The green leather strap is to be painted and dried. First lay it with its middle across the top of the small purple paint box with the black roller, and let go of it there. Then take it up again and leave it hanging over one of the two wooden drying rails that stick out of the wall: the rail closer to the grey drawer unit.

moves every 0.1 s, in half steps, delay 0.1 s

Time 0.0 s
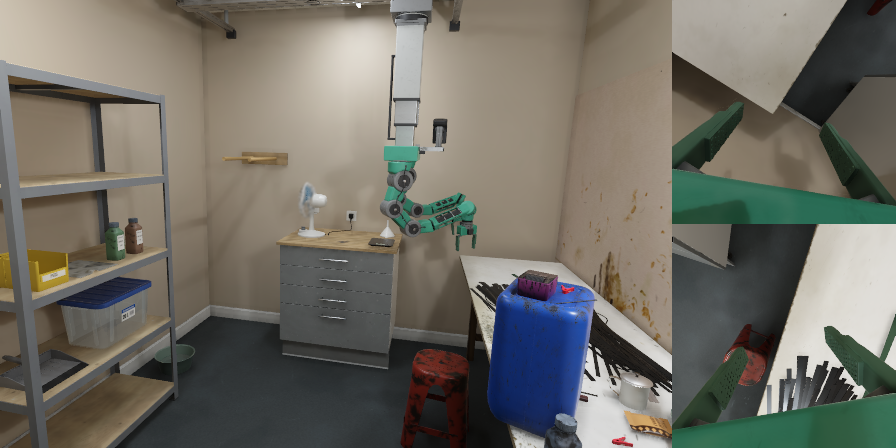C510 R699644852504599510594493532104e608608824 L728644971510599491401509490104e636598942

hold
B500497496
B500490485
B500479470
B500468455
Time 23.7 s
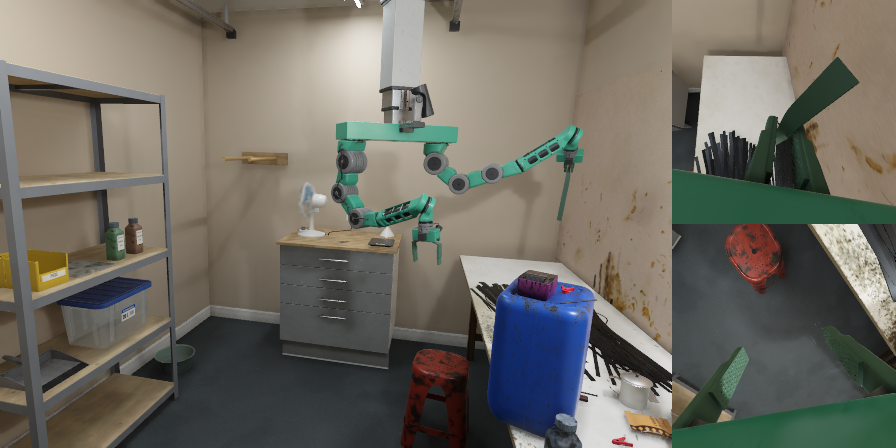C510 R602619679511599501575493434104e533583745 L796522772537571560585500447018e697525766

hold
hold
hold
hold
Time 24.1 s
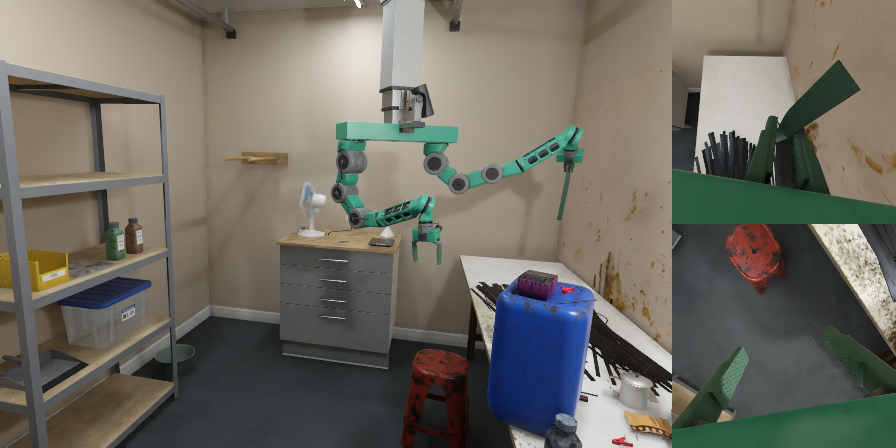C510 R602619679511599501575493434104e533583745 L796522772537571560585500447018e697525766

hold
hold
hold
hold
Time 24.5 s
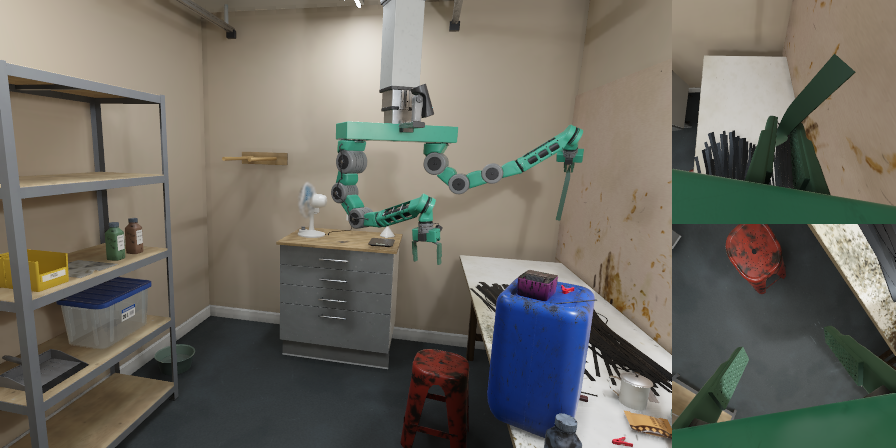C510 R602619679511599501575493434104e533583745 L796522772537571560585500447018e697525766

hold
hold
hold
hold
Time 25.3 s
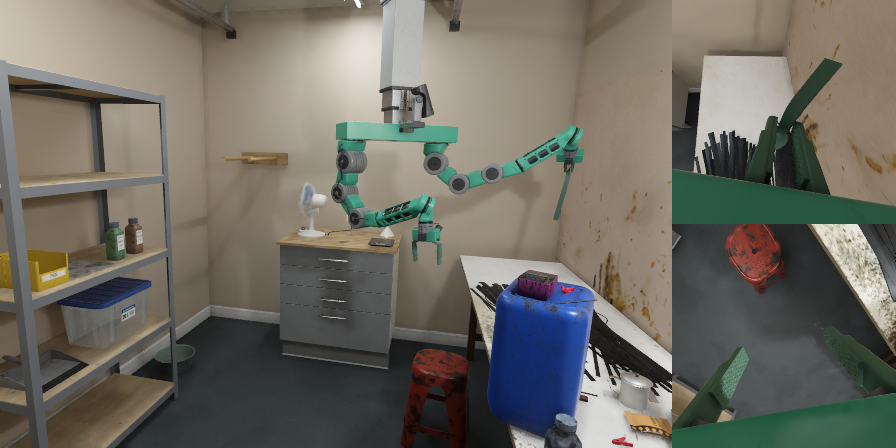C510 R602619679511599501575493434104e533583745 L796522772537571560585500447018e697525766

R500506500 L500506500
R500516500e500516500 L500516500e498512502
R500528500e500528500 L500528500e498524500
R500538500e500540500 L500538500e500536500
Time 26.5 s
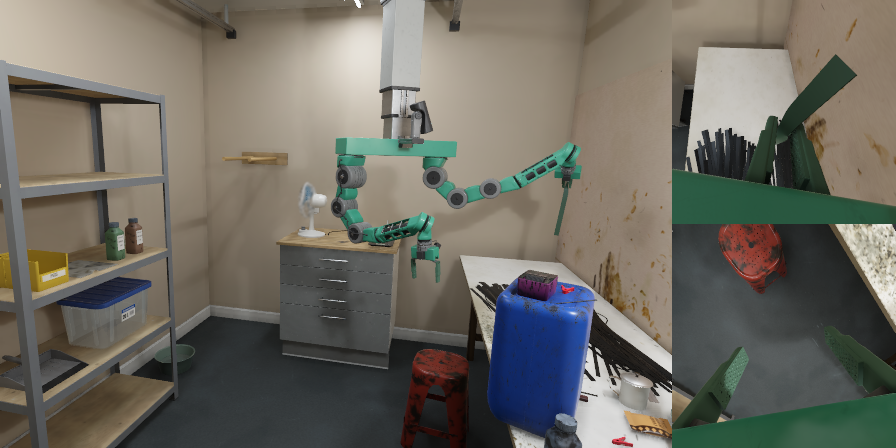C510 R602642679510599501575493434104e532604745 L796545772537571560585501447018e696546766

R500544500e500546500 L500544500e500546500
R500546500e500548500 L500548500e500548500
R500548500e500550500 L500548500e500548500
R500552500e500550500 L500550500e500550500
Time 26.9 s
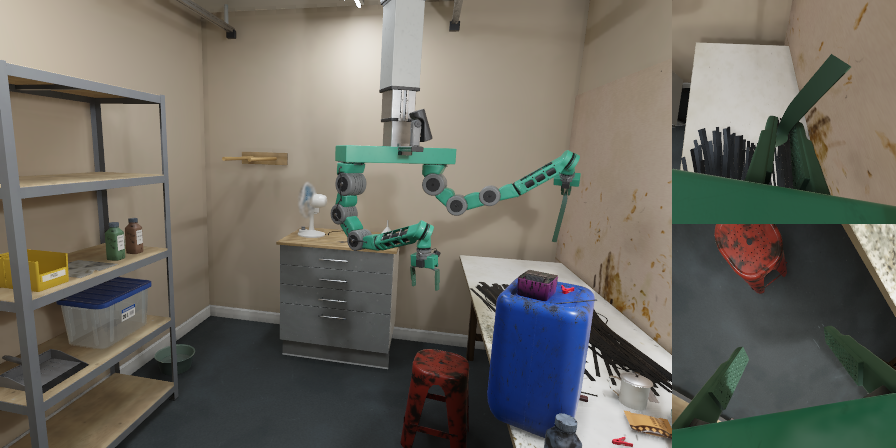C510 R602651679510599501575493434104e532613745 L796554772537571560585501447018e696555766

R500550500e500548500 L500548500e500550500
R500546500e500548500 L500546500e500548500
R500544500e500548500 L500546500e500546500
R500548500e500548500 L500548500e500548500
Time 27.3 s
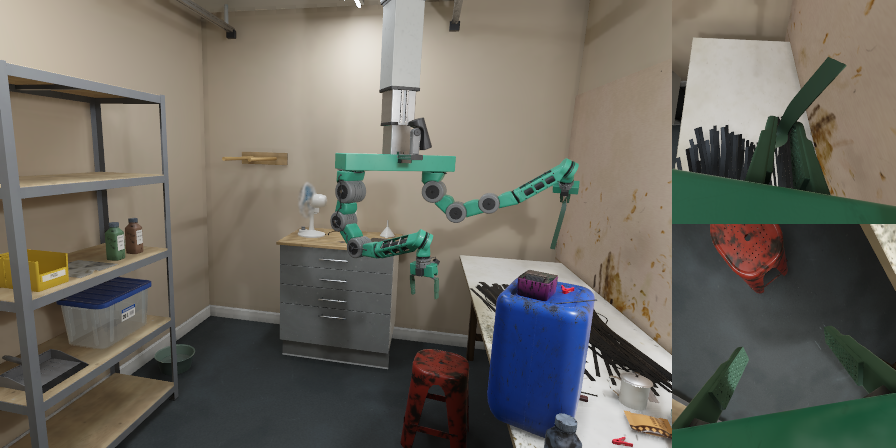C510 R602659679510599501575493434104e532620745 L796562772537571560585500447018e696562766

R500548500e500548500 L500548500e500548500
R500548500e500548500 L500548500e500546500
R500546500e500546500 L500546500e500546500
R500546500e500546500 L500546500e500546500
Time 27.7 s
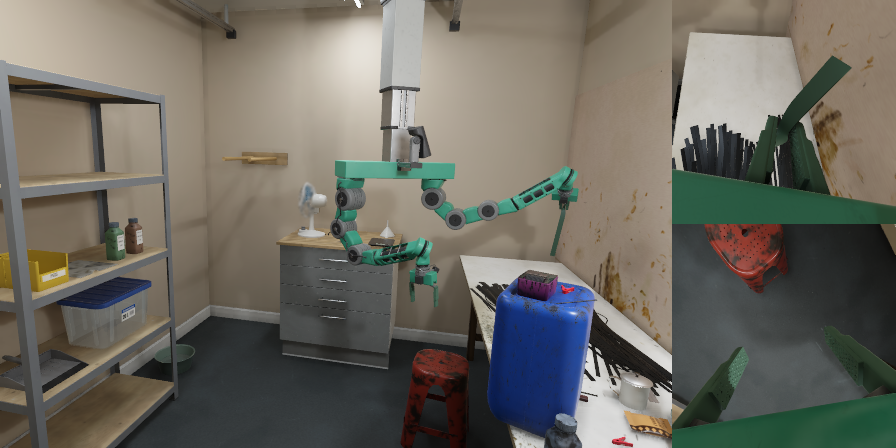C510 R602669679511599501575493434104e532631745 L796572772537571560585500447018e696574766

R500546500e500546500 L500546500e500546500
R500544500e500546498 L500544500e500544500
R500538500e502544498 L500536500e502540500
R500528500e502538498 L500528500e502530500
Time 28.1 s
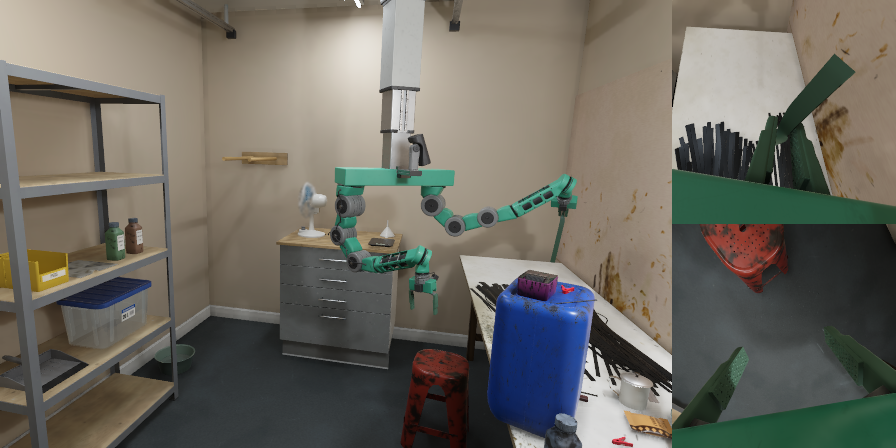C510 R602678679510599501575493434104e532640745 L796580772537571560585500447018e696582766

R500516500 L500516500e502520500
Le502510500
hold
hold
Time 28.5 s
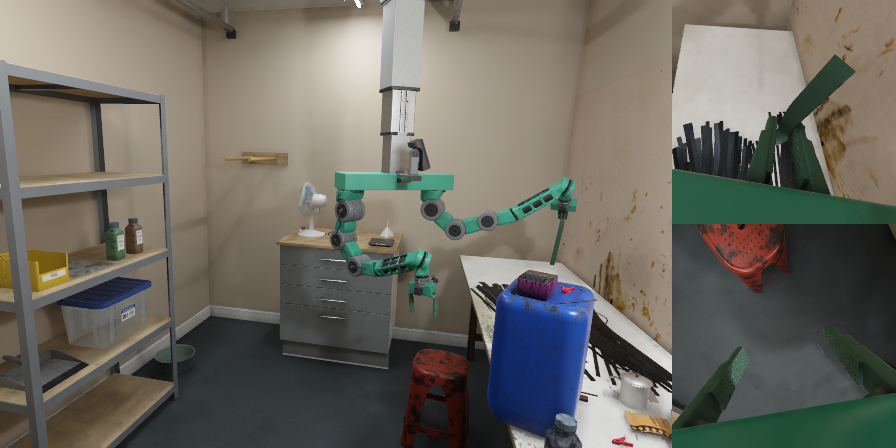C510 R602679679511599501575493434104e533643745 L796582772537571560585500447018e697585766

R500502500
hold
L500502500
hold
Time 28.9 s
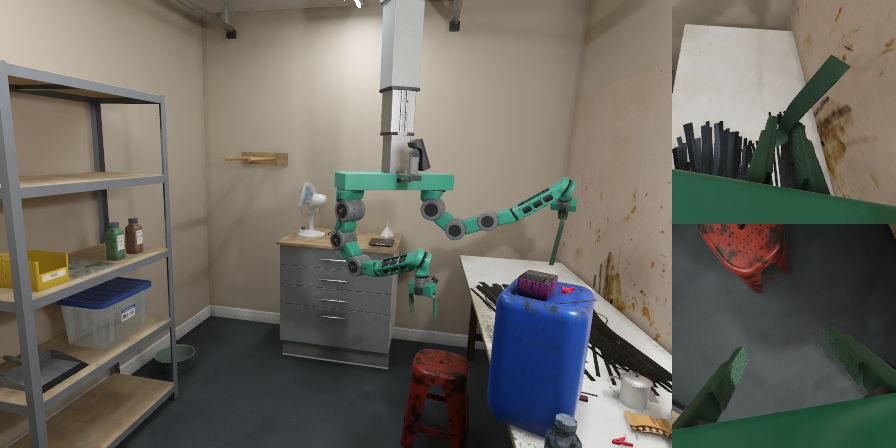C510 R602680679511599501575493434104e533643745 L796582772537571560585500447018e697585766

hold
hold
hold
L489510509
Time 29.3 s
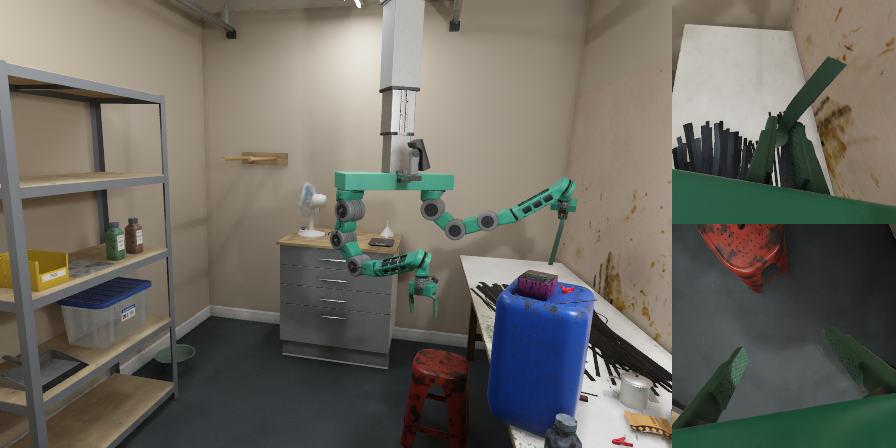C510 R602680679511599501575493434104e533643745 L796582772537571560585500447018e697585766

L474520517500502500500
L459534530
L448542536500504500500
L439550544500504500500
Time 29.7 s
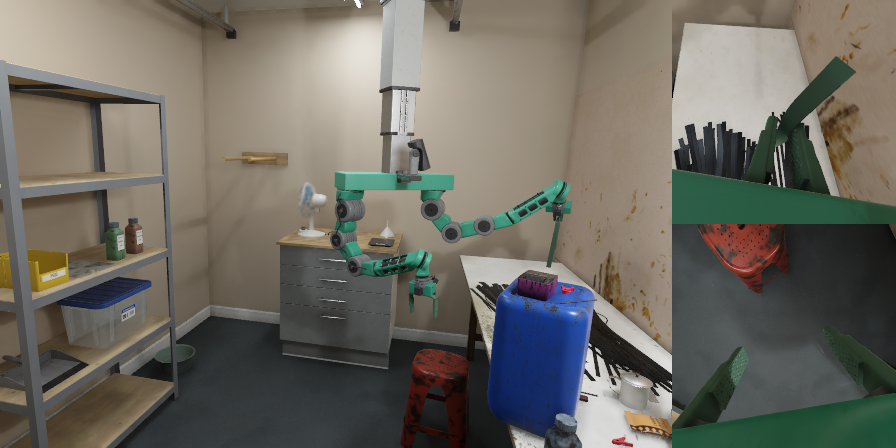C510 R602680679510599501575493434104e533643745 L789588777539571559584500446018e691595769

L433552545500506500500
L430554547500506502500
L432554549500506502500
L432556549
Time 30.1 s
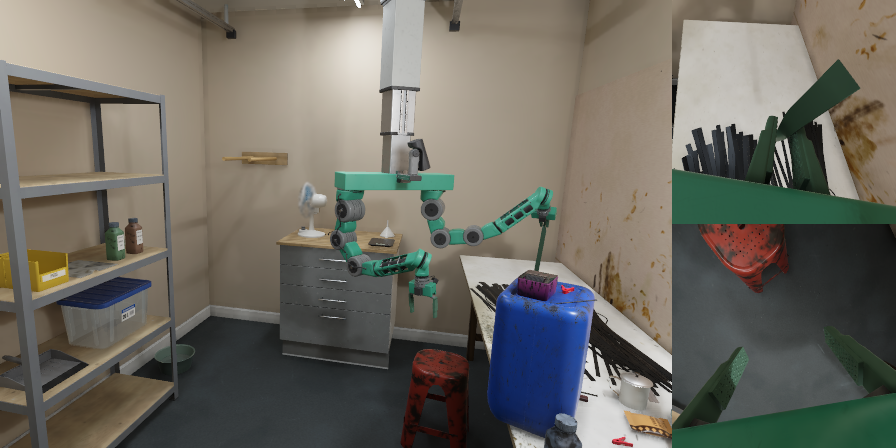C510 R602680679510599501575493434104e533643745 L776598785541571557581500442018e680610775

L432556549500504500500
L432556549500504500500
L432556549502506502500
L438560550502504502500
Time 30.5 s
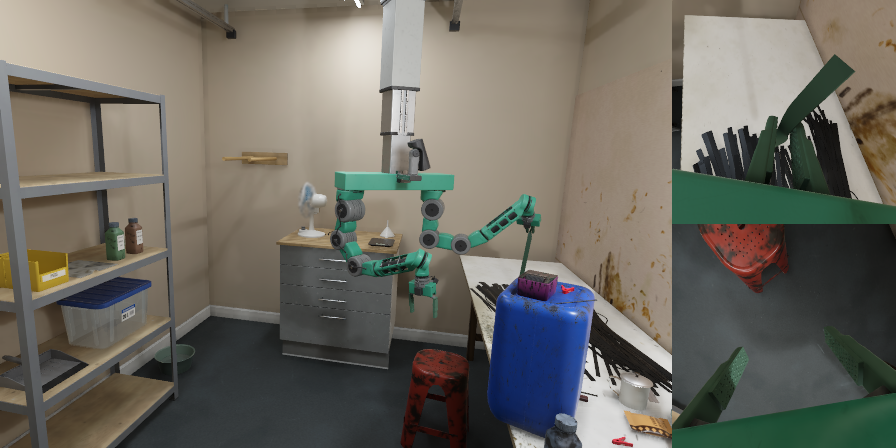C510 R602680679510599501575493434104e533643745 L763608794544571556579499439018e666623782

L448566551500504502500
L462574556500504500500
L476578556
L492582553
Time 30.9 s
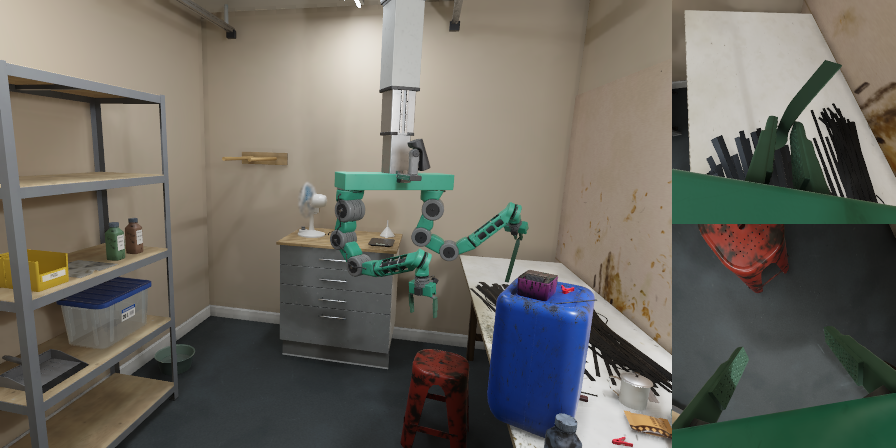C510 R602680679510599501575493434104e533643745 L755622805545570554577499436018e653634788

L506582551500500502500e464530518
L523582549e474522513
L531582548e485520512
L537582546
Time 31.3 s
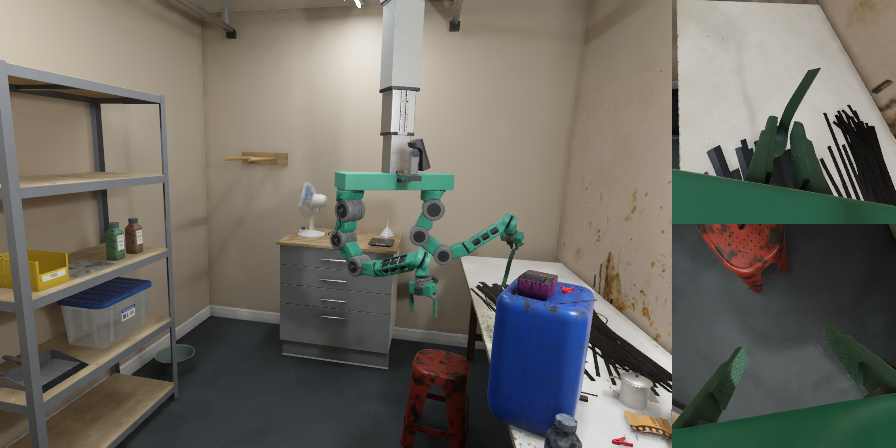C510 R602680679511599501575493434104e533644745 L758637814545571554577500436018e648638791

L537580544
L539578545
L539578547
L541578547500502498500
